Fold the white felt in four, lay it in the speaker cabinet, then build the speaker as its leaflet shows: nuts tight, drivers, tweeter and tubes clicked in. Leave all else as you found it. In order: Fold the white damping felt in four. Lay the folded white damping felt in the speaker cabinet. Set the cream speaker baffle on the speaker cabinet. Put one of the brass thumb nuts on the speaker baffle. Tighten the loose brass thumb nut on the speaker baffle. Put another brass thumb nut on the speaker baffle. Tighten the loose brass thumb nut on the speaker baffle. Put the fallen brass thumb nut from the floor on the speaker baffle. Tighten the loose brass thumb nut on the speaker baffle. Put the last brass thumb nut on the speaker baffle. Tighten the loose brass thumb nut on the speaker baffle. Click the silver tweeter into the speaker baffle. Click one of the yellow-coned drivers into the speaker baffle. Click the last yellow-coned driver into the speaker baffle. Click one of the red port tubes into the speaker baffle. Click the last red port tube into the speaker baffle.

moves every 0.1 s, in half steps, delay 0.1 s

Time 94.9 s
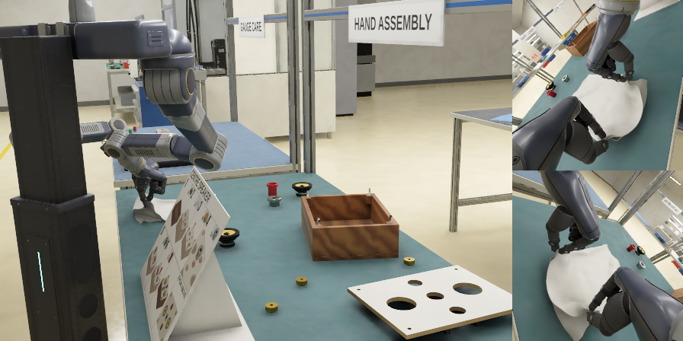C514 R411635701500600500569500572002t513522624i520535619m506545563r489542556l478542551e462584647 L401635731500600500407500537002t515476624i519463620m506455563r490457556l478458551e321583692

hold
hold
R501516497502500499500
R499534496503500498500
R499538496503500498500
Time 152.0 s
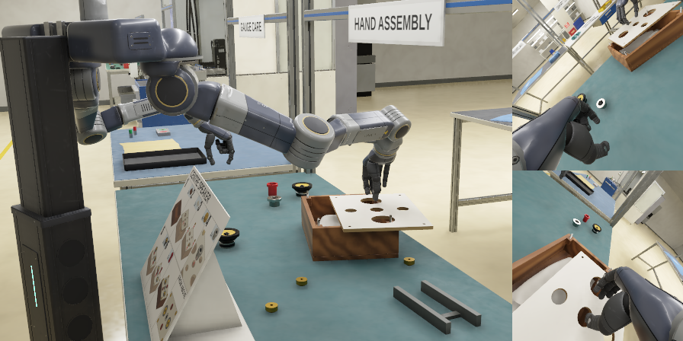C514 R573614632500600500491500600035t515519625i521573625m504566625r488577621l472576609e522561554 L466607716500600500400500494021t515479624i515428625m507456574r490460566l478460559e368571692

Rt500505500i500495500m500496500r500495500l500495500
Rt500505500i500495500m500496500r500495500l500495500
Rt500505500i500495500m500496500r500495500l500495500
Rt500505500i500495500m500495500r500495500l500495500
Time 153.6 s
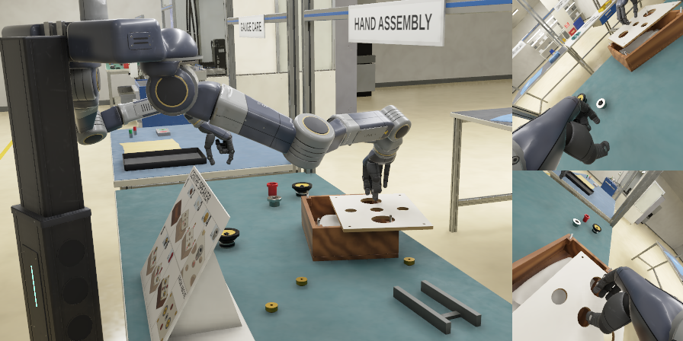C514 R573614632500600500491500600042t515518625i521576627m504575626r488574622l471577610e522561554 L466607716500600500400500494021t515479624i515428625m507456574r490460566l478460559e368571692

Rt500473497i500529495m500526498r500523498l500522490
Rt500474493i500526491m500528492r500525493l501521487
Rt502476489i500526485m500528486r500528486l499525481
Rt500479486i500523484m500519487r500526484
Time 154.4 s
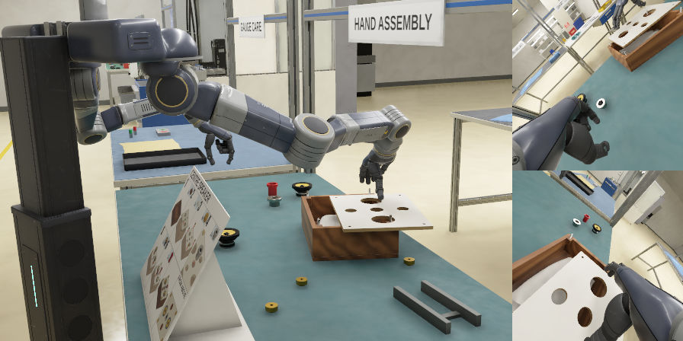C514 R573614632500600500491500600096t516465608i521629607m504626611r487630606l471621588e522561554 L466607716500600500400500494021t515479624i515428625m507456574r490460566l478460559e368571692

R497520488500504500500t500505504i500493505r500495504
R497522488i500497501m500499500
R498522489500502500500t500505502i500495503m500499500r500498502
R499520491t500501500i500499501
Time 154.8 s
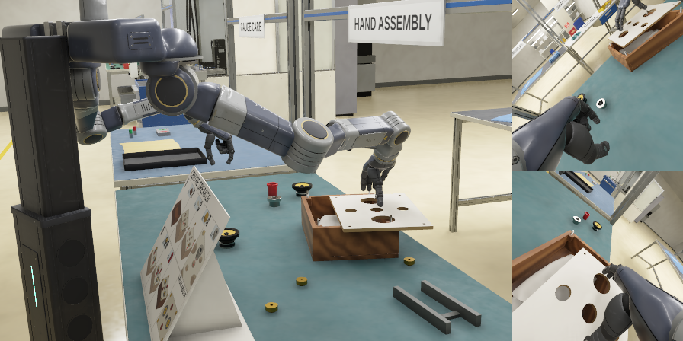C514 R572618630500600500492500600096t515470613i521622614m504622615r488623611l472617593e521564552 L466607716500600500400500494021t515479624i515428625m507456574r490460566l478460559e368571692

R498520494502502499500t500502501i500499501m500498501
R498520497t500509505i500495502m500496502
R496518498t500499500i500499500m500501500
R497518499t500505503i500496502m500498501
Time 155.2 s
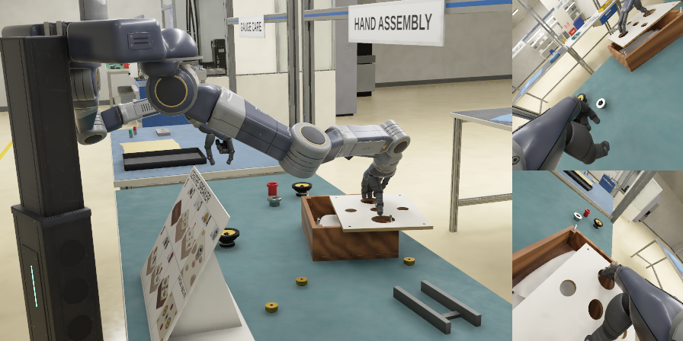C514 R572623629500600500494500600096t515474615i521619615m504620616r488622612l472617593e520566552 L466607716500600500400500494021t515479624i515428625m507456574r490460566l478460559e368571692

R497520499t500495497i500504498m500502499
R497520499m500501500
R497514499
hold
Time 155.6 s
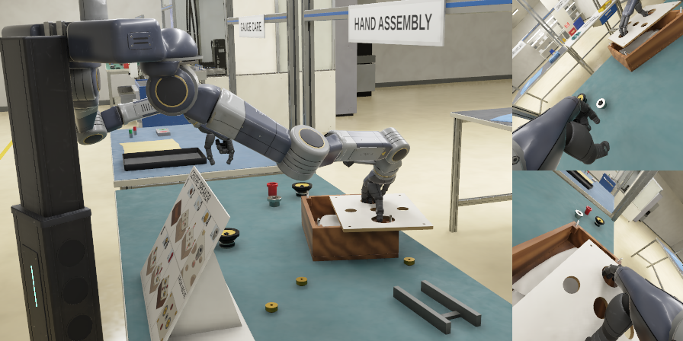C514 R572627629500600500494500600096t515474615i521619615m504621616r488622612l472617593e519568553 L466607716500600500400500494021t515479624i515428625m507456574r490460566l478460559e368571692

hold
Rt500500501i500501500m500499501r500499501l500499501
Rt500505504i500497503m500495504r500495504l500495505
hold
Ri500495504m500494504r500494504l500495504
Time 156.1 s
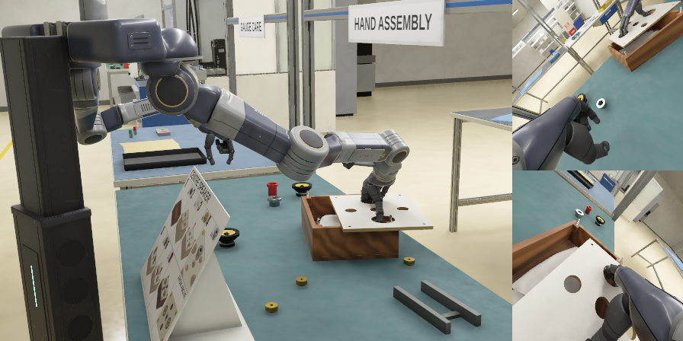C514 R572628629500600500494500600096t515473615i521621615m504620617r488621613l472615594e519568554 L466607716500600500400500494021t515479624i515428625m506456574r490460566l478460559e368571692

Rt500499499i500494504m500494504r500494504l500495503
Rt500498498i500494504m500494503r500494503l500496503
Ri500493504m500494503r500494503l500495504
Ri501498501m500494503r500494503l500495504
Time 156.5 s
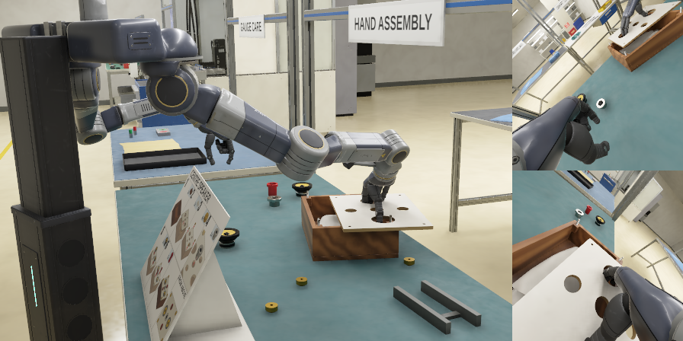C514 R572628629500600500494500600096t515475616i520614620m504613622r488613618l472608599e519568554 L466607716500600500400500494021t515479624i515428625m507456574r490460566l478460559e368571692

Rl500495503
Rm500495502r500496502l500495503
Rm500495501r500495501
Rm500495500l500495503
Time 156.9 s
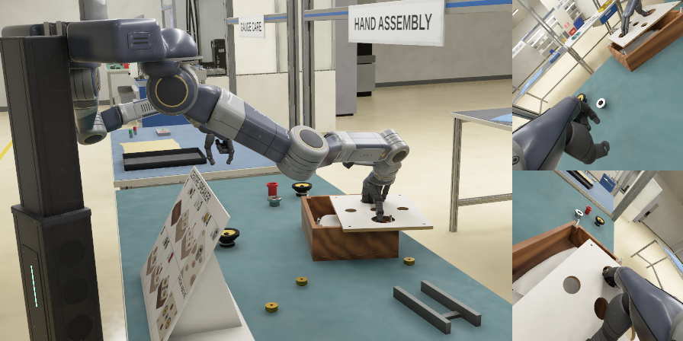C514 R572628630500600501494499600096t515473615i521613620m504607625r488607621l472604603e519568554 L466607716500600500400500494021t515479624i515428625m507456574r490460566l478460559e368571692

Rm500496500r500495500
Rm500496500r500496500
Rm500495500r500496500l500496502
Rr500495500
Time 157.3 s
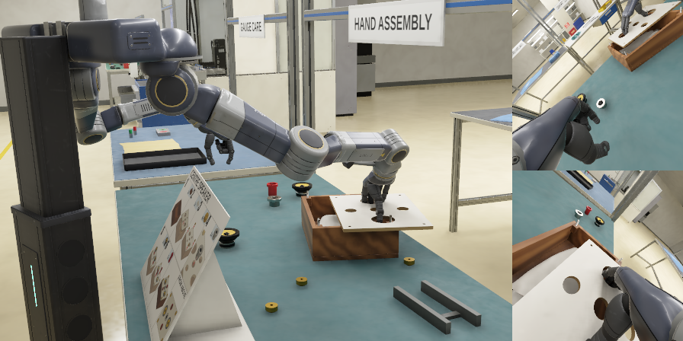C514 R572628630501600501494499600096t515473615i521613620m504600625r488601622l472602604e519568554 L466607716500600500400500494021t515479624i515428625m507456574r490460566l478460559e368571692

Rm500495500r500495500
Rm500495500r500495500l500501499
Rt500498499m500495500r499500500l500503498
Rt500498498m500495500
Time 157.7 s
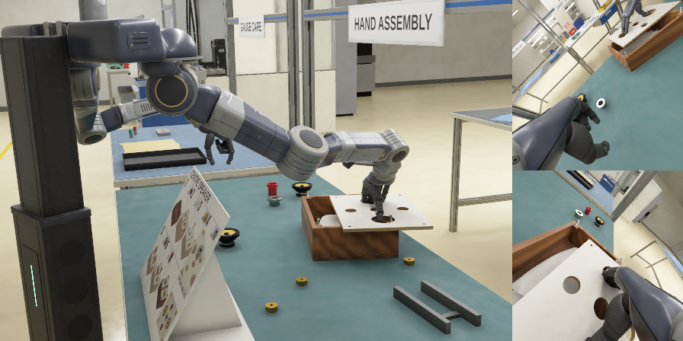C514 R572628630500600501494499600096t515473614i521613620m504594625r488596621l472603603e519568554 L466607716500600500400500494021t515479624i515428625m507456574r490460566l478460559e368571692

Rt500497498m500495500l500503498
Rm500495500
Rt500498498i500498501m499500500
Rt500509505i500492503m500497500r500498500
Rt501520510i500485505m500494499r500496501
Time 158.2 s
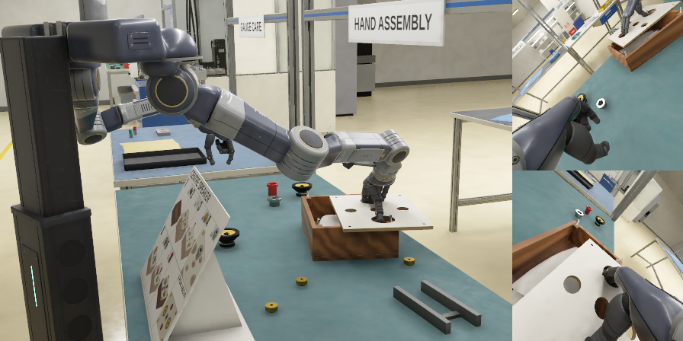C514 R572628630500600501494499600096t515469612i521613620m504589625r487598622l472607600e519568554 L466607716500600500400500494021t515479624i515428625m507456574r490460566l478460559e368571692

Rt501529512i500480505m501490499r500495501l499499501
Rm500491499r500494501
R497502495i501486504m500490499
R498502494l500498501
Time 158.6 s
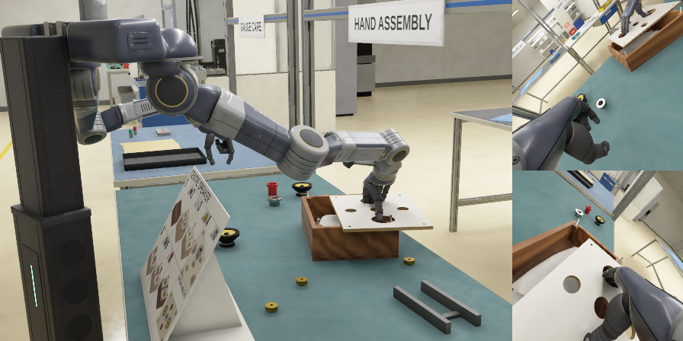C514 R572628629500600500494500600096t516474615i519605622m504588625r488597622l472607601e519568554 L466607716500600500400500494021t515479624i515428625m507456574r490460566l478460559e368571692

R499502491i503489503
R499502491t500523509
R499502488
R499502488m500490499r499493501
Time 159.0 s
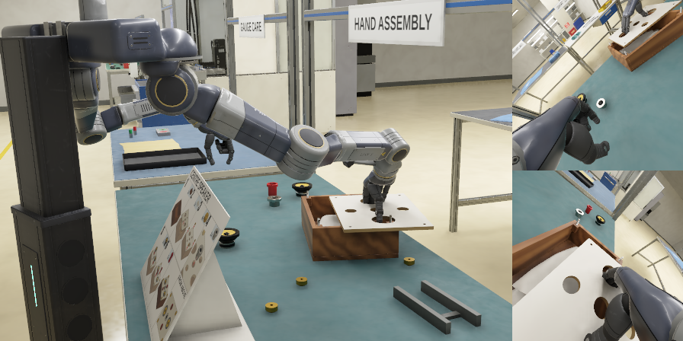C514 R572628629500600499494501600096t516477616i519605623m504588625r488597622l472606601e519568554 L466607716500600500400500494021t515479624i515428625m507456574r490460566l478460559e368571692

hold
hold
Rt497519506i504488503m500489498l501499501
hold
hold
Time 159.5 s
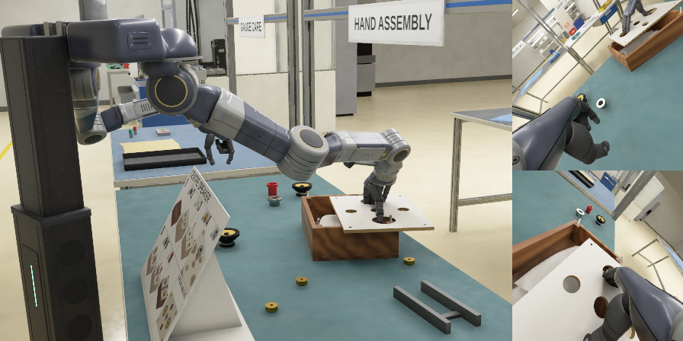C514 R573628628500600499494501600096t516478618i519605623m504588626r489597622l472606601e519568553 L466607716500600500400500494021t515479624i515428625m507456574r490460566l478460559e368571692

Rt496517506r498492501l500496502
R498492497
R498478497
R499464498t496517505i504489503m499489499l500499500
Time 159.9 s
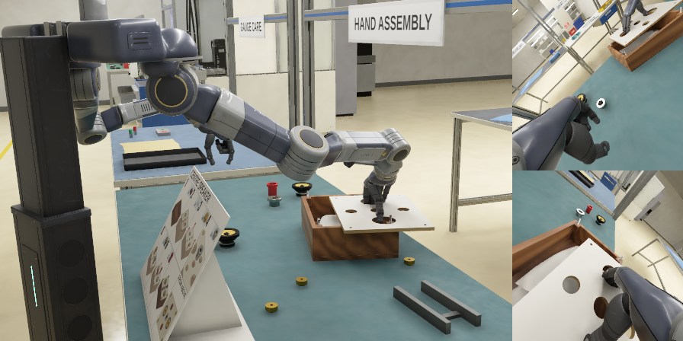C514 R572627627500600499494501600096t515478618i519604623m505588625r488597622l473605602e519568552 L466607716500600500400500494021t515479624i515428625m507456574r490460566l478460559e368571692

R499456498e509482492
R497454499e512478492
R497452499
R498468497t504526505i498478501m501480497r500498499l499502499
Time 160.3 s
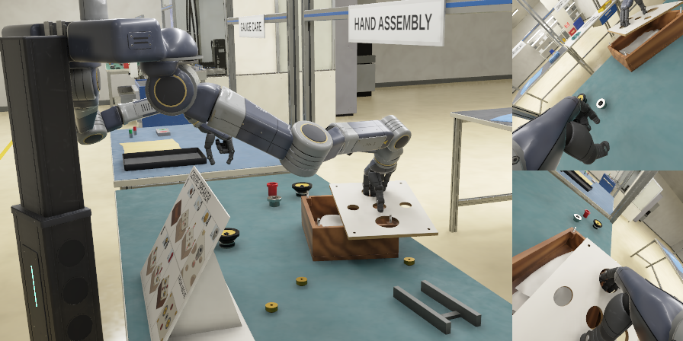C514 R573618627500600500494500600080t512493623i523595625m504580625r487591623l473604602e521565550 L466607716500600500400500494021t515479624i515428625m506456574r490460566l478460559e368571692

R499486498500500500500t504538504i497474499m501480497r501498499
Rt503502501i498500499m500499501r501499499l500500501
Rt501489498i500503499m500500502r500496500l500498502
R497498499t500480497i501498500m500499502r500495500
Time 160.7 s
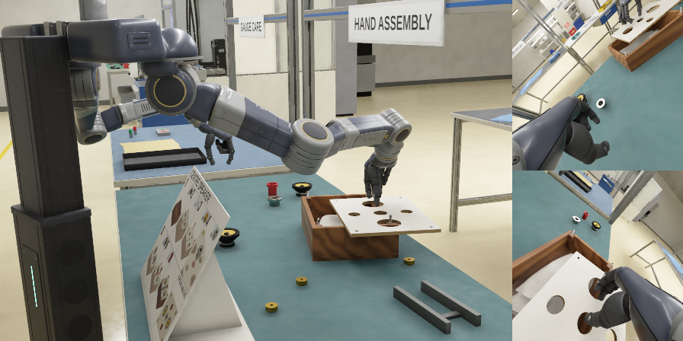C514 R573615627500600500494500600045t515514627i520580626m504567624r488588622l472606601e521563549 L466607716500600500400500494021t515479624i515428625m507456574r490460566l478460559e368571692

Rt500493498i500495500m500496501l500497502
Rt500501499i500495500m500495500r500495500l500497502
Rt500504500i500495500m500495500r500495500l500497502
Rt500505500m500495500r500495500l500496502
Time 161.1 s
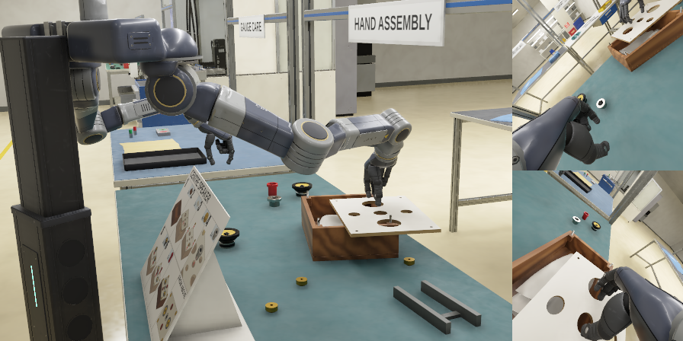C514 R573615627500600500494500600053t515502624i521577625m504563625r488583622l472602604e521563549 L466607716500600500400500494021t515479624i515428625m507456574r490460566l478460559e368571692

Rt500506500i500495500m500495500r500495500l500496502
Rt500505500i500495500m500495500r500495500l500496502
Rt500506500i500495500m500495500r500495500l500495502
Rt500506500i500495500m500495500r500494500
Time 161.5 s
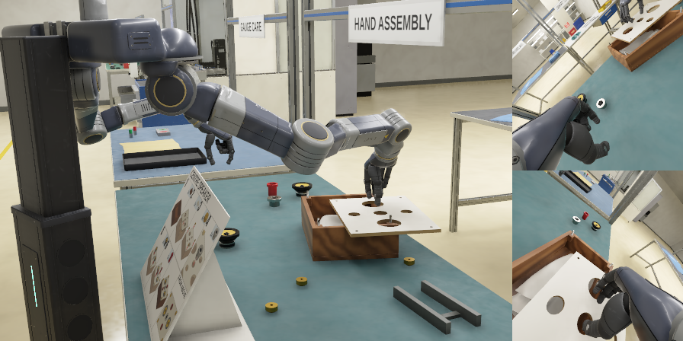C514 R573615627500600500494500600040t515508624i521570625m504556625r488576622l472596607e521563549 L466607716500600500400500494021t515479624i515428625m506456574r490460566l478460559e368571692

Rt500506500i500495500m500495500r500495500l500496501
Rt500506500i500495500r500494500l500493501
Rt500506500i500495500r500494500l500492501
Rt500506500i500495500r500494500l500492501
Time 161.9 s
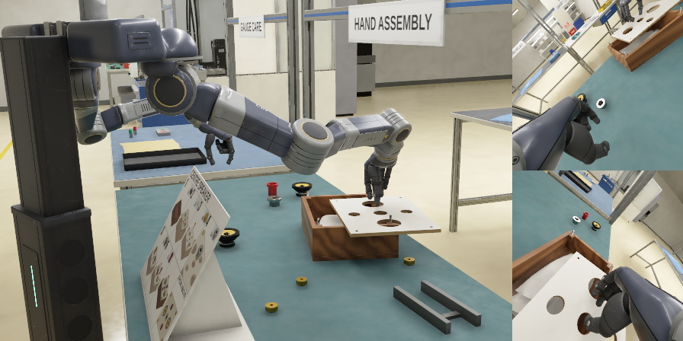C514 R573615627500600500494500600027t515516624i521563626m504551626r488569622l473588609e521563549 L466607716500600500400500494021t515479624i515428625m507456574r490460566l478460559e368571692

Rt500506500i500494500r500494500l500494500
Rt500506500i500494500r500494500l500494500
Rt500506500i500494500r500494500l500495500
Rt500506500i500494500r500494500l500494500
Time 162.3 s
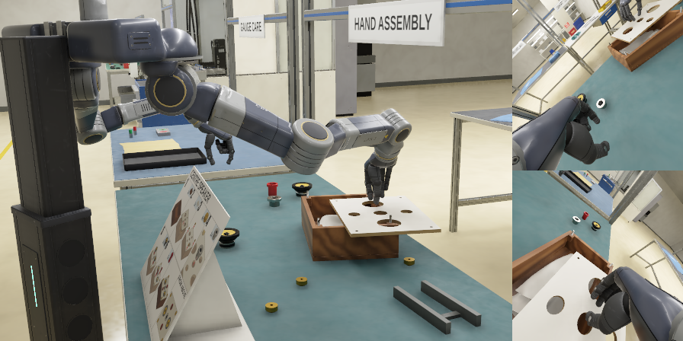C514 R573615627500600500494500600016t515523624i521557626m504551626r488562622l473579609e521563549 L466607716500600500400500494021t515479624i515428625m507456574r490460566l478460559e368571692

Rt500506500i500494500r500494500l500495500
Rt500506500r500494500l500495500
Rt500506500r500494500l500495500
Rt499506500l500495500
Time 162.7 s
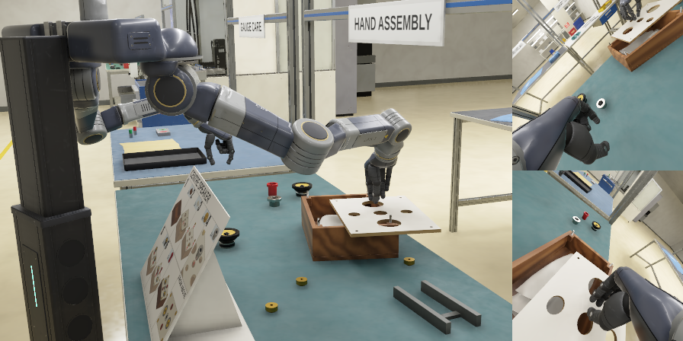C514 R573615627500600500494500600006t516530625i521551626m504551626r488554622l473573609e521563549 L466607716500600500400500494021t515479624i515428625m507456574r490460566l478460559e368571692

Ri500501500l500496500
Rt499497501i501510502m499504501r500498499
Rt500481503i501523504m499514503r502490490l502492498
Rt500468501i502544501m500533504r503483469l505477487
